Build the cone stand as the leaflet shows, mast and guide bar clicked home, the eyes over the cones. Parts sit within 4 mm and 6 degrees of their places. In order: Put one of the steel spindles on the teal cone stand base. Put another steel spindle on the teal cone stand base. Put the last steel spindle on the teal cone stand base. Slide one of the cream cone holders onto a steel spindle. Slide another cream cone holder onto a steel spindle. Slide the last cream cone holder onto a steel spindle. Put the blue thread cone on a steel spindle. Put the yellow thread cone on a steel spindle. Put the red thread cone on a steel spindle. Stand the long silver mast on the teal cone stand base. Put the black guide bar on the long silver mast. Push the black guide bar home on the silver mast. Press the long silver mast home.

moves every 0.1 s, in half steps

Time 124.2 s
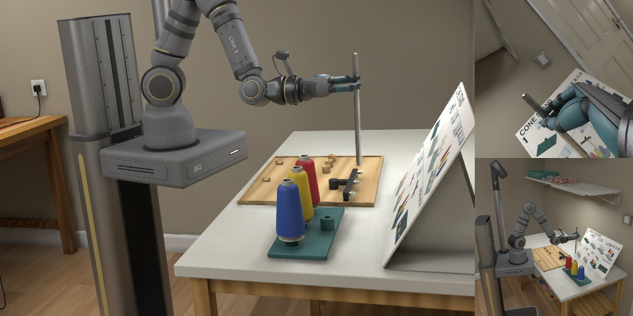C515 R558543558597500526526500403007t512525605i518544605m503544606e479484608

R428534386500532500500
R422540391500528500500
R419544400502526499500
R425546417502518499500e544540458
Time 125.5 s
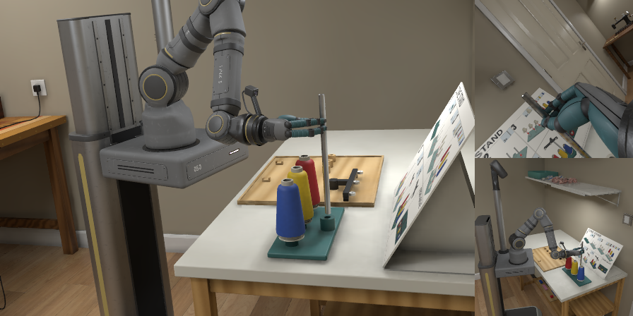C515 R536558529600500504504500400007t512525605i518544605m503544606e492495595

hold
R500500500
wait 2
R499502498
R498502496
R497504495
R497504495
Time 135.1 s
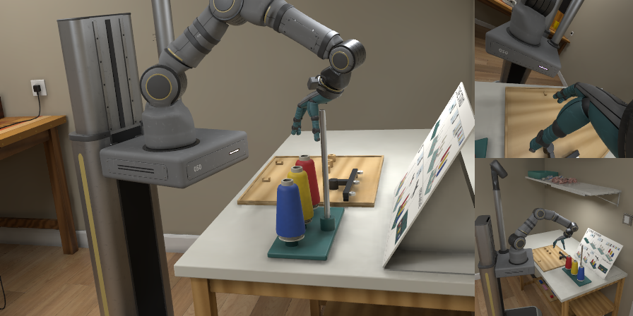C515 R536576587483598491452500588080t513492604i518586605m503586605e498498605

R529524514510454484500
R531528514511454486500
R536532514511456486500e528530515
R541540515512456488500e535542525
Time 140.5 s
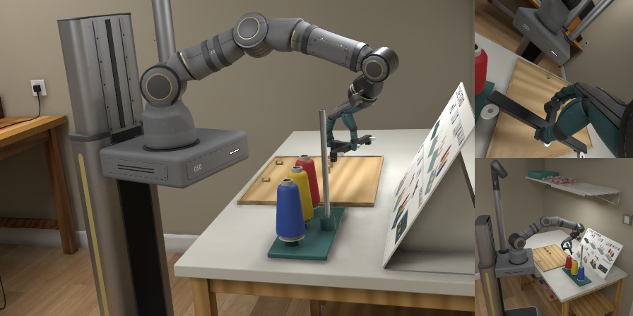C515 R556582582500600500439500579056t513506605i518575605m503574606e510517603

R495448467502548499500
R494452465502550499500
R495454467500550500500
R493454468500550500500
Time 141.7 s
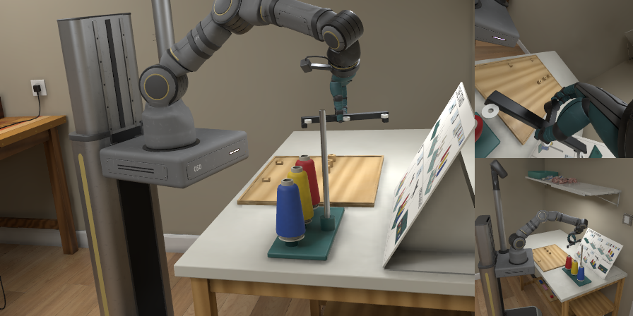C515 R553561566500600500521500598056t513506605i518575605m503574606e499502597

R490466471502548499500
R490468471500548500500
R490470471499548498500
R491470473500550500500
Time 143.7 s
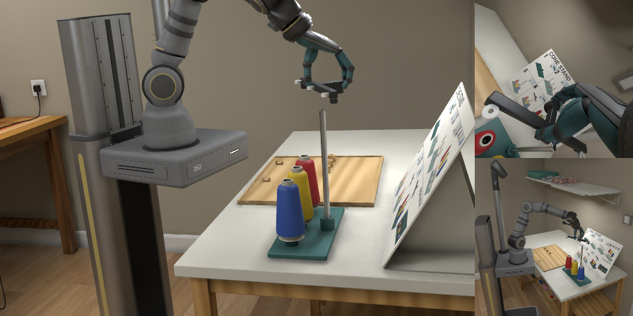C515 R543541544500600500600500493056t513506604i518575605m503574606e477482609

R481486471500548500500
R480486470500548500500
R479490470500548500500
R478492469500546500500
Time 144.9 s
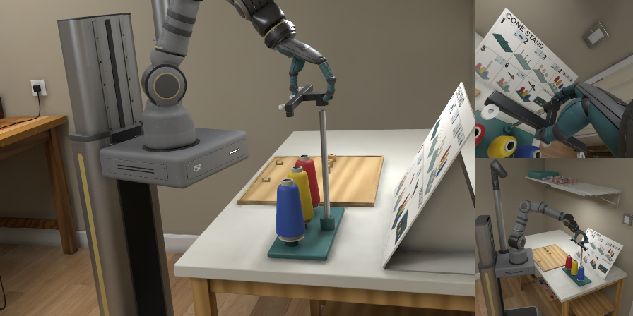C515 R533544532500600500585500447056t513506604i518575605m503574606e475481612

hold
hold
hold
hold
R502500499
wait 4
R500500500
R498502501498498501500
R498504501
R498506501496496502500
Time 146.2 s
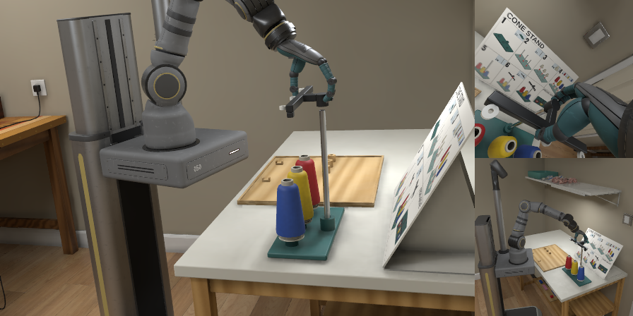C515 R534544533500600499585500447056t513506604i518575605m503574606e475481613

R499510498
R499512498
R499514498
R500514500
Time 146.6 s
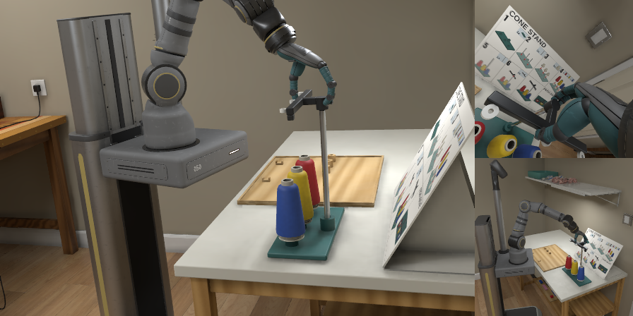C515 R533546533499600498586499448056t513506604i518575605m503574606e475481612

R500514500t501517499i498488500
R499514498
R499514498
R499514498
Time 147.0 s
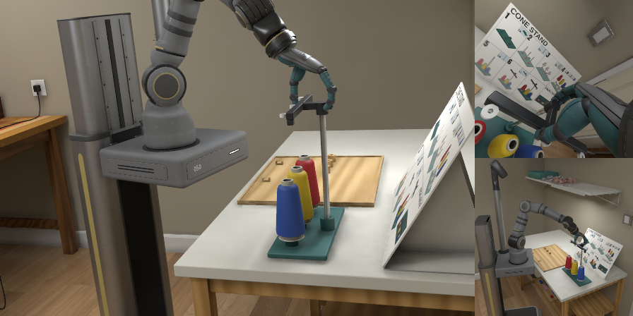C515 R533548533499600498586499448056t513505604i518575605m503573606e476482612

R500512500
R500510500
hold
hold
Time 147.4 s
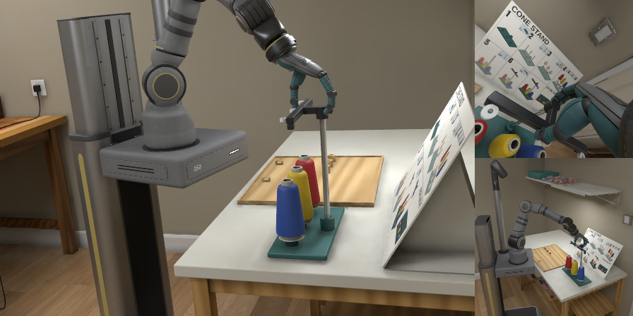C515 R533551533499600498586499448056t513505604i518575605m503573605e476482612

hold
R501500497t500514499i499492500m501495499
Rt500505500i500497500m500498500
Rt500499500i500501500m500501500
Rt500499500i500501500m500501500
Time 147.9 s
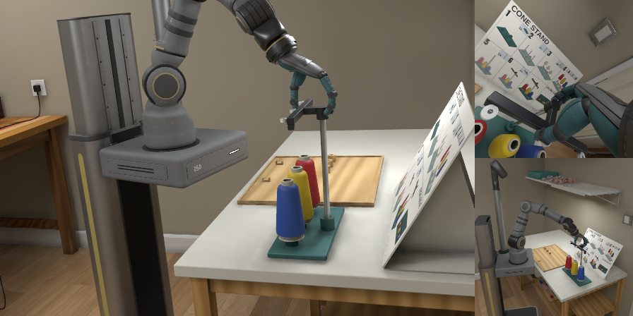C515 R534551533499600498586499448058t513504604i518576605m503574605e476482612

Rt500498500i500502500m500502500
Rt500498500i500502500m500503500
Rt500494500i500506500m500507500
Rt500492500i500507500m500507500
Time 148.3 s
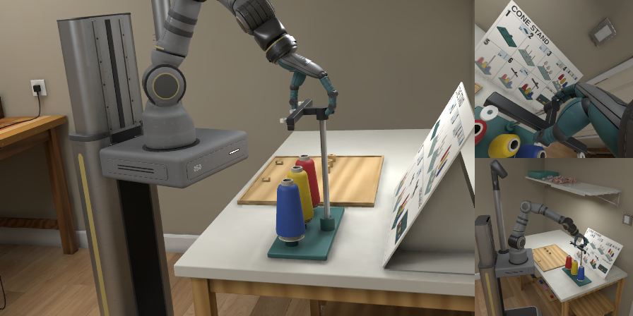C515 R534551533499600498586499448064t513501604i518579605m503578606e476482612

Rt500494500i500504500
Rt500498500
hold
hold
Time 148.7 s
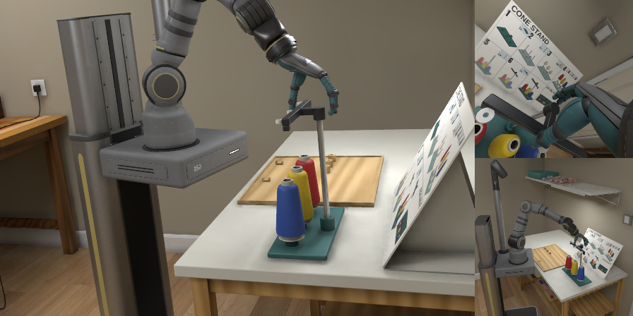C515 R534551533499600498586499448075t513495604i518583605m503582605e476482612

hold
Rt500505500i500496500m500496500
hold
Rt500505500i500496500m500496500
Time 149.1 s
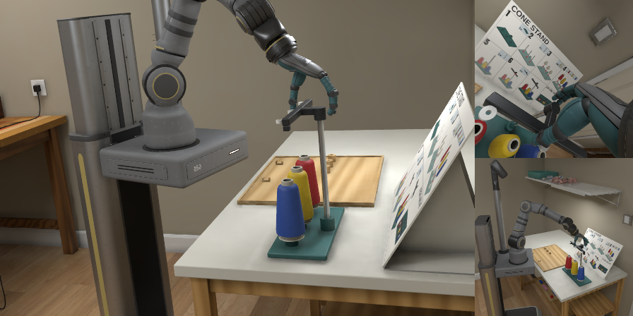C515 R534551533499600498586499448068t513499605i518580606m503580605e476482612

Rt500505500i500496500m500495500
Rt500505500i500496500m500495500
Rt500505500i500496500m500495500
Rt499500500i500496500m500499500
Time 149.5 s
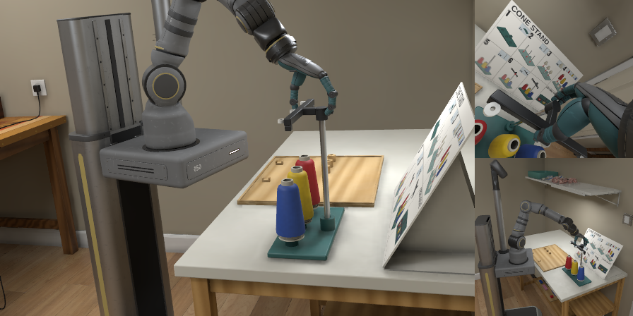C515 R534551533499600498586499448060t513503605i518576606m503576606e476482612

Rt500499500i500496500
Rt500506500i500498500m500498499
Rt501518499i499493500m500495499
Rt502527497i499487499m500492499
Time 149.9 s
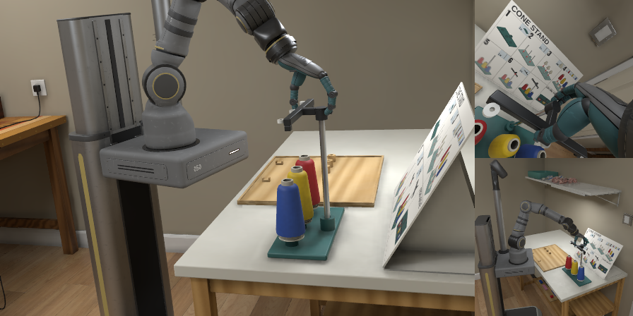C515 R534551533499600498586499448058t513504604i518574605m503575605e476482612

Rt501527497i499485499m501491499
R500494500t501526496i499483499m501489499
R500486500t501526496m501488499
R499476498
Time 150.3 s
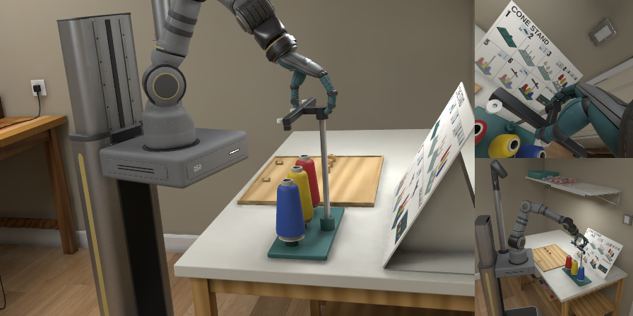C515 R534550533499600498586499448055t513506605i518573605m502575605e476482612

R499468498
R503466496
R512470492
R525478483498500496500
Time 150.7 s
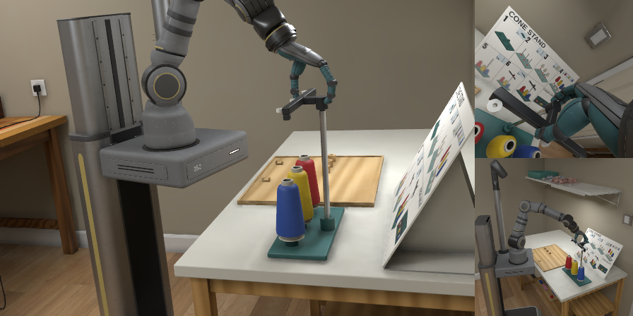C515 R534545532499600498586499448055t513506605i518573605m502575605e476482612

R542486472496500493500
R551496464494500492500
R556508464494500492500
R545516469495500494500
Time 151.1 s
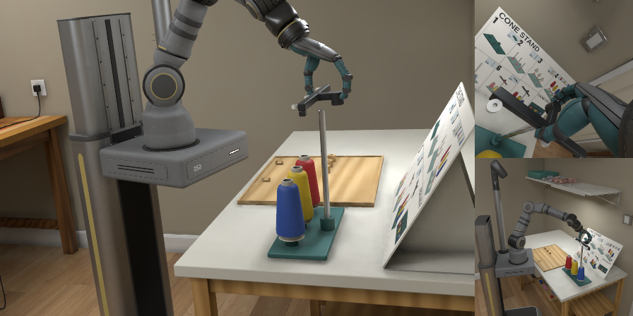C515 R542543527503600495585495448055t513506605i518573605m502575605e482485610

R530518479497500495500
R514514488
R506508495
R501504497499500498500
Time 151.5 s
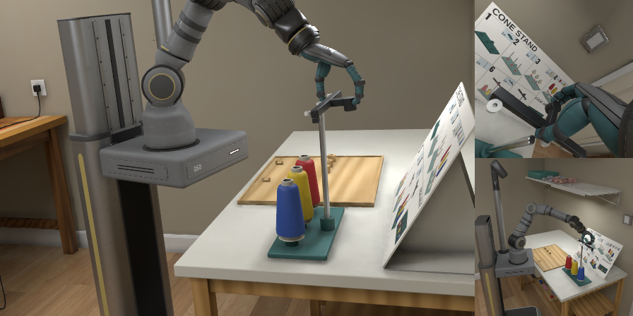C515 R546546525505600494585492448055t513506605i518573605m502575605e486487608

hold
hold
hold
Rt500526496m502488498
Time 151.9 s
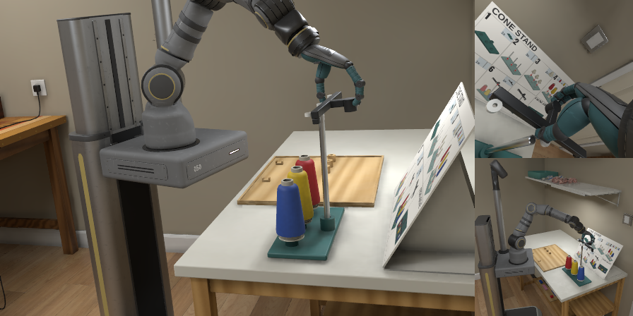C515 R546546525506600494585492448055t513506605i518573605m502575605e486487608

hold
R500500500
R502502499
R502506499
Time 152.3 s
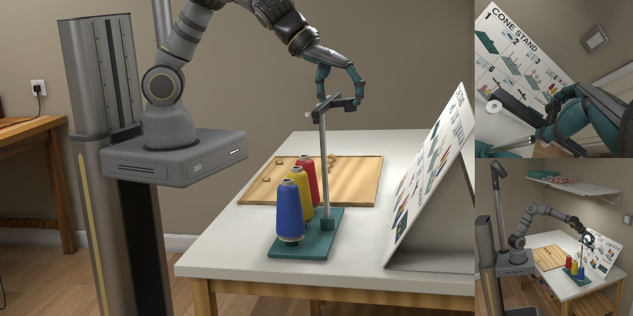C515 R546546525506600494585492448055t513506605i518573605m503575605e486487608

R502510499
R500512500
R499512498
R499514498
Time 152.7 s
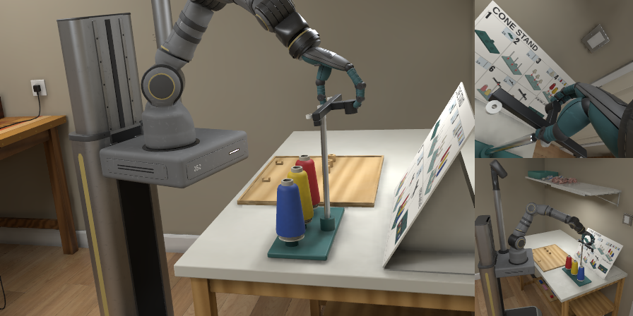C515 R546548525506600494585492448055t513506605i518573606m503575605e486487607

R499518498
R500522500
R502526499
R502528499t502527496m501489499
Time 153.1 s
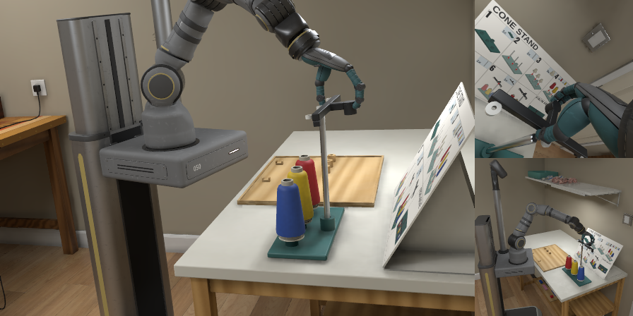C515 R546548525505600494585492448055t512506604i518573606m503575605e487488607

R502530499
R502534499
R503502496499500498500
hold
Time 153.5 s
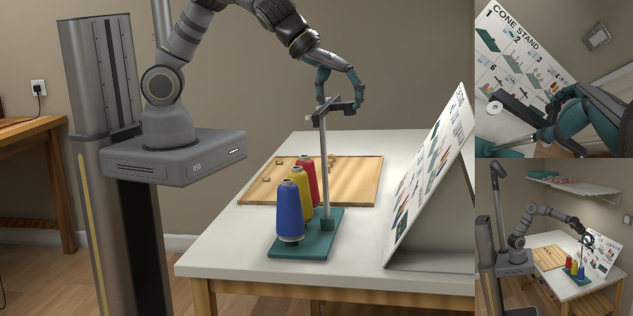C515 R546548525504600495585494448055t512507604i518573606m503576605e487488607

hold
hold
hold
hold
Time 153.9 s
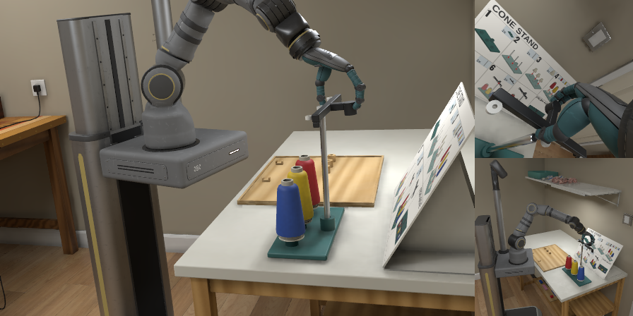C515 R546548525505600494585493448055t513506604i518573606m503575606e487488607

R500490500
R498480501
R487474506500498500500
R474476515502500504500
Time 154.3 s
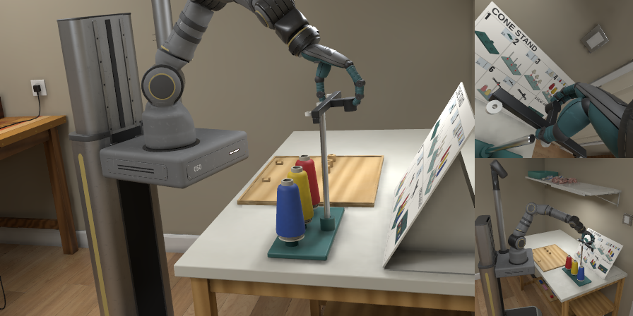C515 R546546525505600494585492448055t513506604i518573606m503575606e485487608

R453482528504500507500
R442490536504500509500
R442498536506500508500
R452504528506500508500
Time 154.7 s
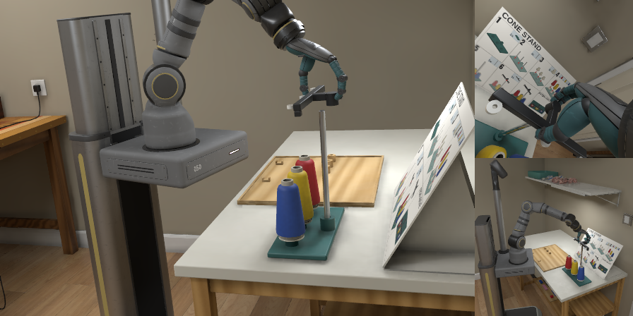C515 R537543530501600496586497448055t513506604i518573606m503575606e478483612

R470506517
hold
hold
hold
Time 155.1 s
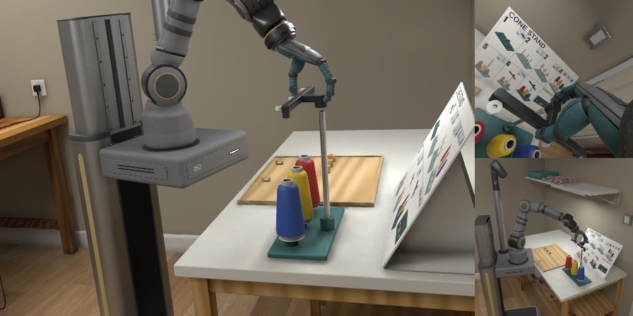C515 R533544533499600498586500448055t513506604i518573606m503575606e475481613

Rt500526496i499484498m501489498
hold
hold
R500500500498498501500
